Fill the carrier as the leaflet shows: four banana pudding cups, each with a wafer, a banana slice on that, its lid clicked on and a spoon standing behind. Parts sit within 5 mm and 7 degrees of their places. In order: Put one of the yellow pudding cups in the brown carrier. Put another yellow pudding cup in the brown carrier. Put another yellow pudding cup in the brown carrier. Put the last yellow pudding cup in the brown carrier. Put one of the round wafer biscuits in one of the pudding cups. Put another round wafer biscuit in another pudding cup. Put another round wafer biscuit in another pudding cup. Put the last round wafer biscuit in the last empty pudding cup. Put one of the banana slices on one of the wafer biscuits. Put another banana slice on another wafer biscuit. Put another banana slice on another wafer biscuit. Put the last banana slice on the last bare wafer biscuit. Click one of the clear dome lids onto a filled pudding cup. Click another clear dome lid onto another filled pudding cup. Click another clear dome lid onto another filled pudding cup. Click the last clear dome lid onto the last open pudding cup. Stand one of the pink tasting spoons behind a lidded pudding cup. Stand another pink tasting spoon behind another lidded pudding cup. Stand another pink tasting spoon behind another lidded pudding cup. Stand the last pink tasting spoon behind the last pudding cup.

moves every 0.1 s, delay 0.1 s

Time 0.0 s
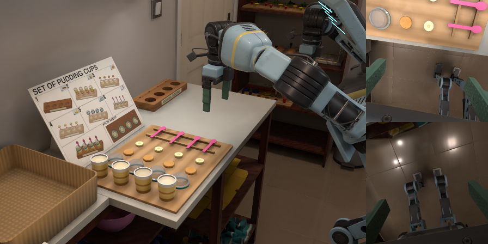C525 R618619601500600500554500584110e661584663 L530620530501600499553500585110e572578467

hold
R500498500e496504501 L500497500
R500492500e490509502 L500491500e504488501
R500485499e486507501 L501484500e507478501
R501478499e487502499 L501478500500500501500e508472501
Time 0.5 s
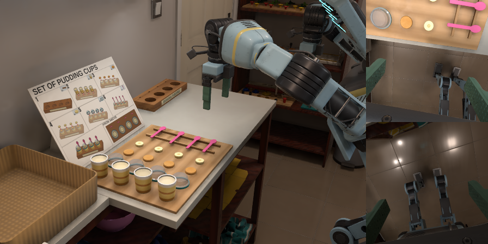C525 R618617601500600500553500584110e659585664 L530617530501600500553500585110e573576468

R501473500501500501500e489496497 L501473500e508470502
R501473500e491492496 L500472499e507471503
R500475500e494489496 L500474499e506473502
R500477500e496488496 L500476500501500500500e505475501
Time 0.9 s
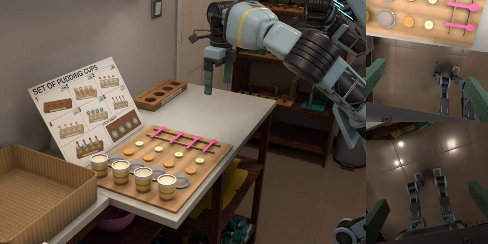C525 R619605601499600501553500585110e654584662 L530605530500600500553500585110e576563469

R500479500e498487496 L500478500e505475501
R500479500e499486496 L500479500e505475502
R500480500e501484496 L500480500e504476503
R500481500e503483497 L500480500e504476502
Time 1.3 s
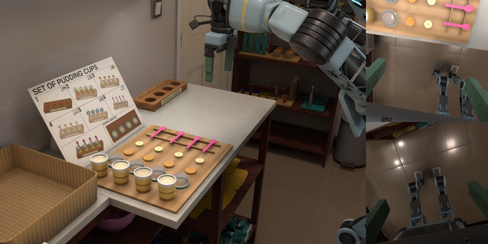C525 R619594601499600501553500585110e653576660 L530594530500600501553500585110e578549470

R500482500e506481497 L500482500e504476503
R499486500e507483498 L499487501499500500500e503478504
R499494501499501499500e506490499 Le501485505
R498500501 L498502501499500499500
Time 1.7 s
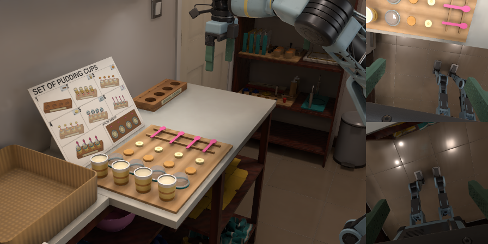C525 R619588601499600501553500585110e655570659 L530588530500600500553500585110e580541471

hold
hold
hold
hold
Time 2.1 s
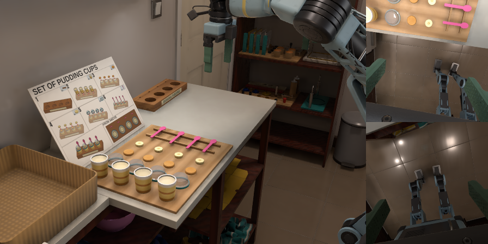C525 R618589601500600500554500584110e656570659 L529590530501600499553500585110e579540472

B501500501
B503500507
B507501515
B511502524
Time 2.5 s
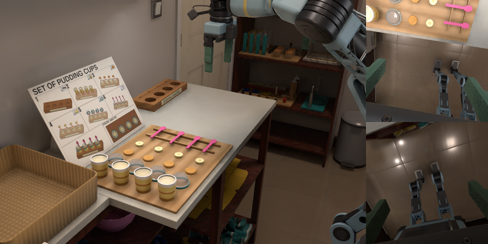C525 R617589601500600500553500585110e655570659 L529589528501600499552500585110e579540472

R499500500 B515502533
B519503542
B522504550
B525504556
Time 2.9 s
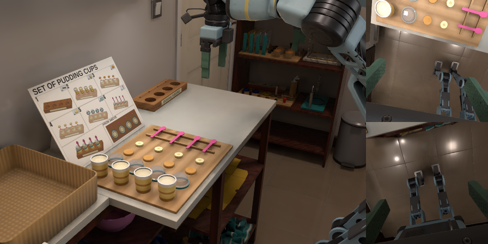C525 R604589596500600500543500590110e637570658 L525589514501600499542500591110e581540464

B528504562
B531505568
B533506573
B534507576
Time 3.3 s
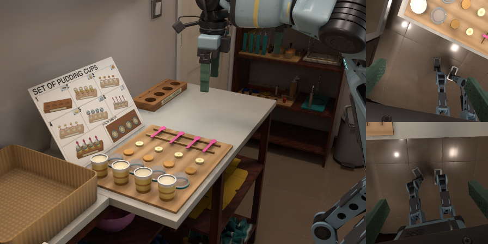C525 R583589584500600500525500597110e605570651 L521589488501600499524500597110e585540450

B535507578
B536507580
B536507581
B536507581
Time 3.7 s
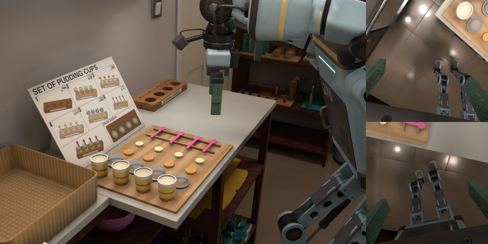C525 R557589559500600500498500600110e556570628 L524589451501600500497500600110e597540430

B535507579
B534506577
B533506573
B531505569
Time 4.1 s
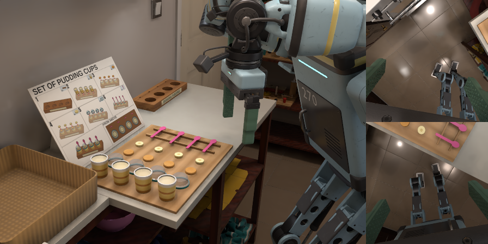C525 R543589537500600500477500597110e531570608 L533589423501600500476500597110e608540420

B529505563
B526504557
B522504550
B519503543
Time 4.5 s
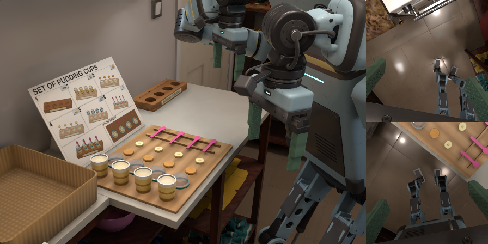C525 R534589515500600500459500591110e509570581 L545589401501600500458500591110e620540412

B516502535
B512502526
B508501517
B504500509
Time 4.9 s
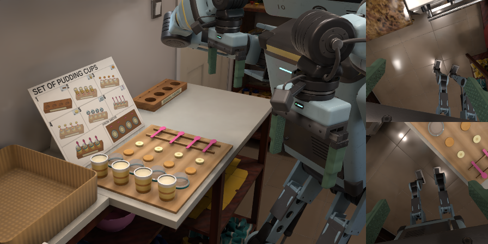C525 R532589502500600500450500587110e499570564 L554589391501600500450500586110e628540408

hold
hold
hold
hold
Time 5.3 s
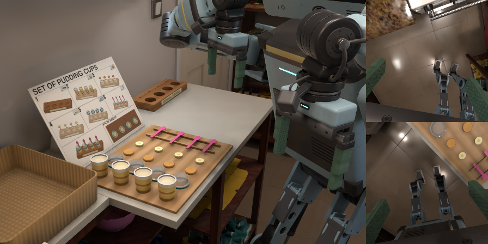C525 R532589502499600500450500586110e497570561 L555589390501600500449500586110e629540408

hold
hold
R502500500500501499500
R505501499499502497500
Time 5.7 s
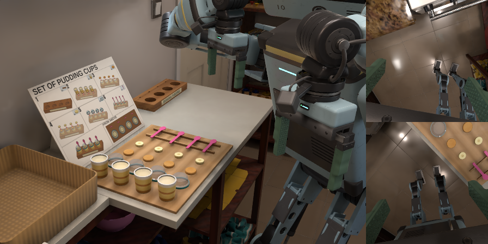C525 R532589502500600500450500586110e497570561 L555589390501600500449500586110e629540408

R507502498499503495500
R509502498499505493500e499501503
R513501498499507491500e499499505
R516501498499508489500e499500505
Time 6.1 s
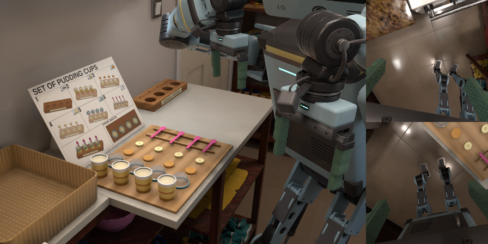C525 R535589501508600499455505589110e497570562 L555589390501600500449500586110e629540408

R518500497499509487500e499502503
R521499497500511485500e498504505
R523498496501513483500e498504505
R525494496502515481500e498503506
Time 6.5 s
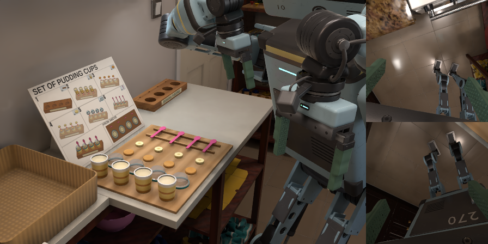C525 R545589500531595495475513596110e496571564 L555589390501600500449500586110e629540408

R526492496503516479500e498504506
R527488495505517477500e498503507
R527483494507519475500e498504507
R526479493509521472500e497507509
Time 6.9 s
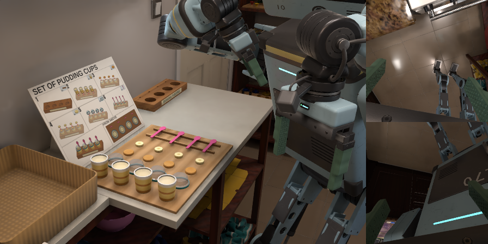C525 R556585498555583492501510600110e495572566 L555589390501600500449500586110e629540408

R524475492512522470500e497507510
R521471490515522468500e497507510
R516466488517523467500e498505510
R510463486520523465500e498506511
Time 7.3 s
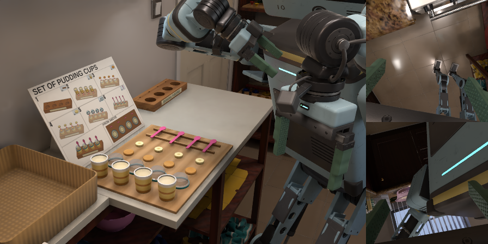C525 R566573494583554482532481593110e494574570 L555589390501600500449500586110e629540408

R503460483523523462500e498507511
R495460480526522459500e498507510
R485460478528521458500e498508511
R476463475530520456500e498508512
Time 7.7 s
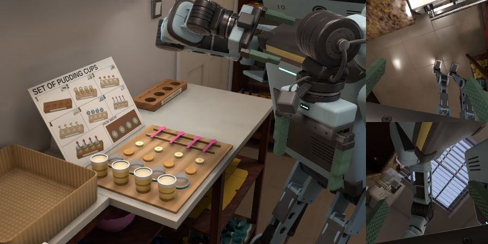C525 R566556486592513464534429562110e493577575 L555589390501600500449500586110e629540408

R467467474531519453500e499506513
R457474472532517451500
R449482472533516450500
R443494473533515448500
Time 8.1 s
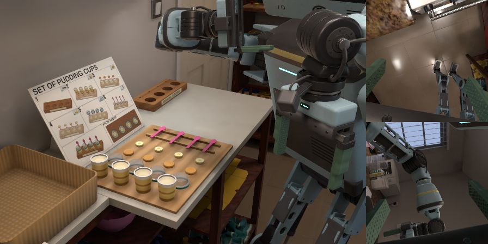C525 R550542474574477437482403514110e493579580 L555589390501600500449500586110e629540408

R438505475532515446500
R435516478531514444500
R435528483530514444500
R438539489528515445500
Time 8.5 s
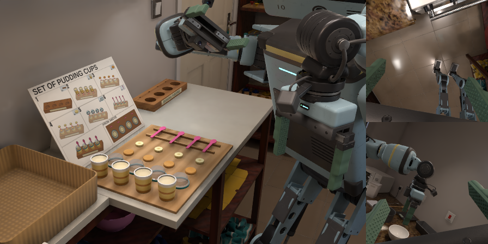C525 R523546463535472411416449483110e492582585 L555589390501600500449500586110e629540408

R442546495526516447500
R448551501524517452500e501505511
R455552508522518458500e501502511
R462550514521519464500e501501509
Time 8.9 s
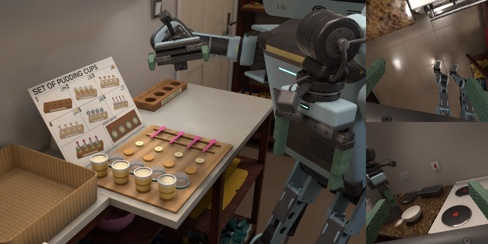C525 R499566461498499400404526501110e493585591 L555589390501600500449500586110e629540408

R469547518520519469500
R475542522519518475500
R479542526519518478500
R483539529519517480500
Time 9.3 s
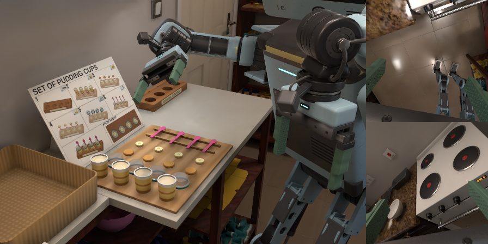C525 R486587469478534409429558539110e493586595 L555589390501600500449500586110e629540408

R488537530519516481500e501500503
R492535530518516481500e500502500
R496535527517516481500e499502496
R499535523517517481500e498502491
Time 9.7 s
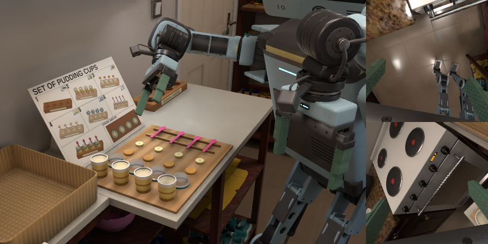C525 R481603482472565429460559570110e493585597 L555589390501600500449500586110e629540408

R503534517517517481500e497503485
R506535511516517481500e496505479
R508536505515518481500e496508473
R510533500515518483500e497509469
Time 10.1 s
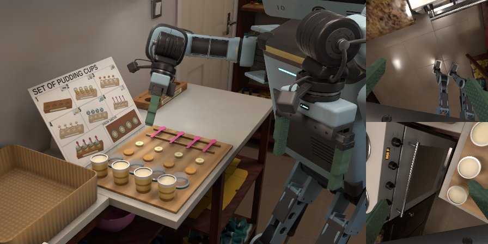C525 R482620489481589458501543590110e492588588 L555589390501600500449500586110e629540408

R513529498514517486500e498509469
R514526498513515488500e499509472
R513523499512514490500e501509475
R512518499511512492500e502508478
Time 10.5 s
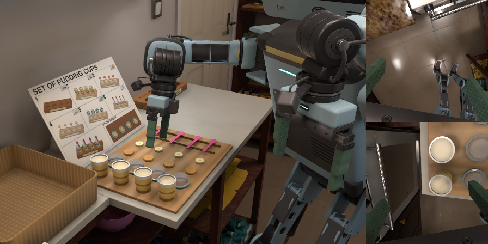C525 R487631488490597479527523593110e492591578 L555589390501600500449500586110e629540408

R512516499510510493500e502507481
R511514500508509494500e501507483
R509509500507507496500e502505487
R507507500506505497500e502505489
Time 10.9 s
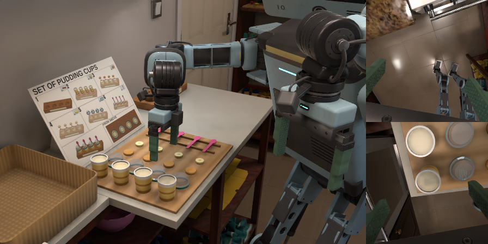C525 R492637488497600494543507590110e493594569 L555589390501600500449500586110e629540408

R506505500504504498500
R504505500503503499500
hold
R500500500
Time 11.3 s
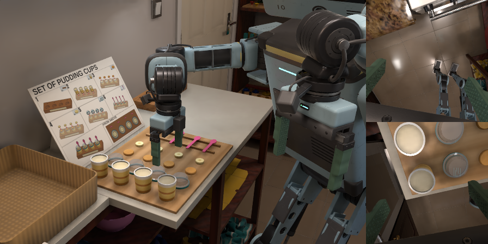C525 R494639488500600500548500588110e493596565 L555589390501600500449500586110e629540408

hold
hold
R500505499500500499460
R500511498
R500520495
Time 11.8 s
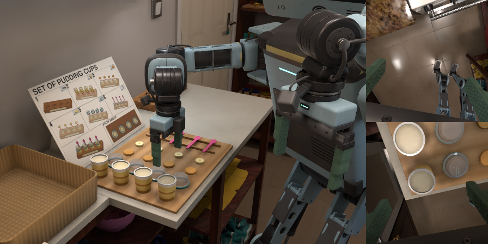C525 R494641488500600500548500588097e494596565 L555589390501600500449500586110e629540408

R499528493
R499532494
R500532496
R501528498
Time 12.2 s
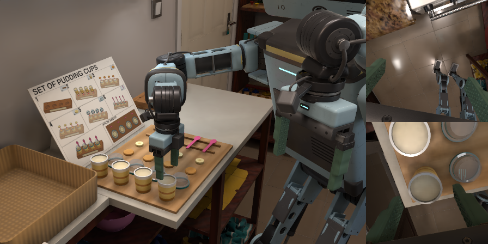C525 R494653486501600500548500588070e495602563 L555589390501600500449500586110e629540408

R500524499
R500518500
R500513500
R500507501
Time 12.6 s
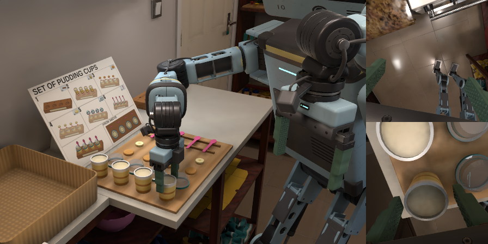C525 R494663485500600500548500588070e496608563 L555589390501600500449500586110e629540408

hold
R500499500
R500499500500500500481
hold
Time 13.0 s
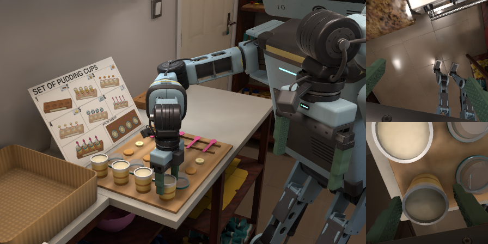C525 R494664485500600500548500588070e496609563 L555589390501600500449500586110e629540408

hold
hold
R500500500500500500495
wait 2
R500493500e499493499
R500484501e498489501
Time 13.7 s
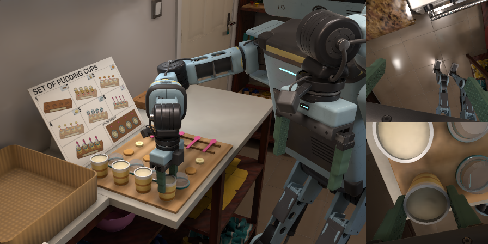C525 R494663485501600500548500588054e496608563 L555589390501600500449500586110e629540408

R500470506e496484506
R501461514
R501463528
R501474543
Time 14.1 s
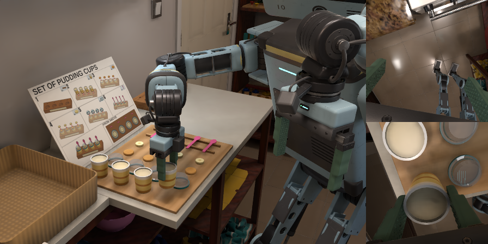C525 R494650490500600499548500588054e493601570 L555589390501600500449500586110e629540408

R501486552
R502494555
R502500556e505497554
R502501556e509496555
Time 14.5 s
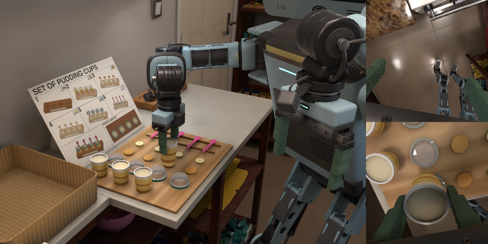C525 R494644509500600499548500588054e492600586 L555589390501600500449500586110e629540408

R503501556e514497556
R503502556
R502502556
R502502556
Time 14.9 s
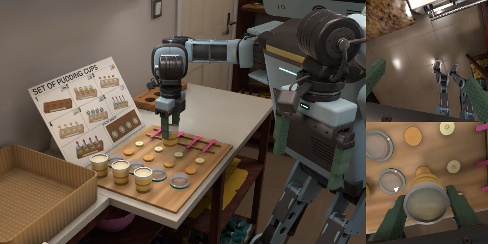C525 R495645534500600499548500588054e498598611 L555589390501600500449500586110e629540408

R502501556
R503501555
R503501555
R502501556501501500500
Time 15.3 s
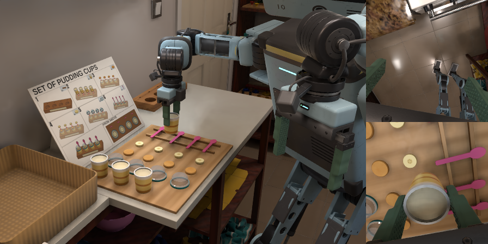C525 R495646558500600499548500588054e511596634 L555589390501600500449500586110e629540408

R502501556
R502501555501500500500
R502501555e547488528
R503501555e547490523
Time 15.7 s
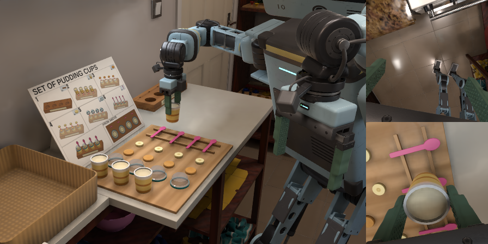C525 R495647586500600500548500588054e535589655 L555589390501600500449500586110e629540408

R503501555e547490519
R502501556e542490513
R502501556501500499500e540492511
R502500555e536493508
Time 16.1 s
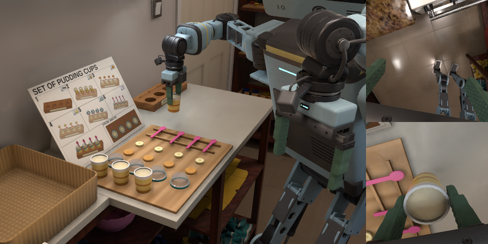C525 R496648607500600500548500588054e551586661 L555589390501600500449500586110e629540408

R503501555e532494505
R503501555e529494503
R503501555e524496502
R502500556e519498501
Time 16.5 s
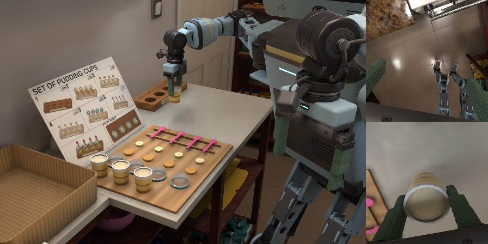C525 R496648631501600500548500588054e565583664 L555589390501600500449500586110e629540408

R502501556e515500501
R502502555
R502501555
R503501555
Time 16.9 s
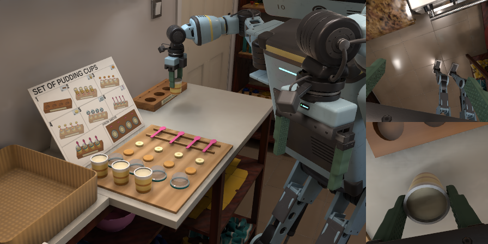C525 R496649656500600500548500588054e572583664 L555589390501600500449500586110e629540408

R502501555
R502501555e494505500
R502501555e487508501
R501501554500500499500e483507499
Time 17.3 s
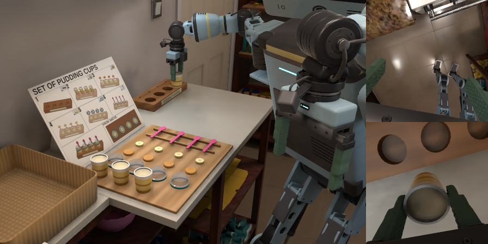C525 R496650680500600500548500588054e571583664 L555589390501600500449500586110e629540408

R501501551e477507499
R501501547
R501500535
R500500521
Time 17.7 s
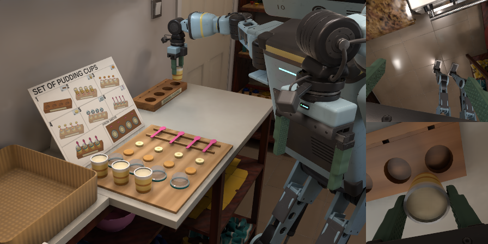C525 R497651705501600499548500588054e560587663 L555589390501600500449500586110e629540408

R499500509
hold
hold
R498500501
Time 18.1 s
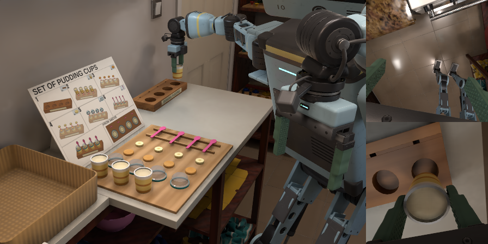C525 R497651709501600500548500588054e558588663 L555589390501600500449500586110e629540408

R495500503
R493501504
R494501503
R497500502
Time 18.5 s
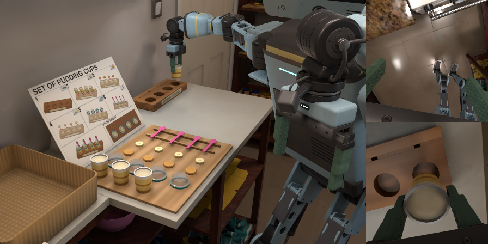C525 R495651710501600500548500588054e555588662 L555589390501600500449500586110e629540408

hold
hold
R500500500
hold
R500502500
